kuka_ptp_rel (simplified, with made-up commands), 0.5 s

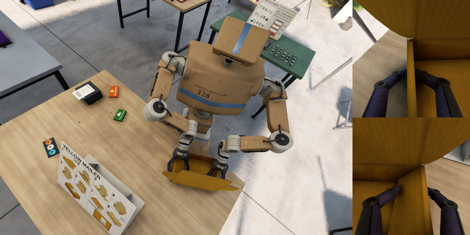R joints 86 6 -113 100 -71 -59 -85, 492 -102 45, 77 1 -64, 1 -100 0, 47, tips 0 -31 146, 0 32 147. L joints 84 11 -112 99 -63 -55 -95, 492 121 21, 70 -1 -71, 1 -100 2, 4, tips 0 10 143, 0 -11 144. Torso joints 472. Base. Camera 721 -193 952, -54 2 -84, -20 97 15

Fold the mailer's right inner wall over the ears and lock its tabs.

R: PTP_REL {A1 0.04, A2 1.19, A3 -0.87, A4 -1.16, A5 4.53, A6 3.01, A7 -4.60}
R: GRIP(3.1)
R: SET_thumb({thumb_x 0.0, thumb_y 22.8, thumb_z -7.5})
R: SET_index({index_x 0.0, index_y -27.9, index_z -11.0})
L: GRIP(0.0)
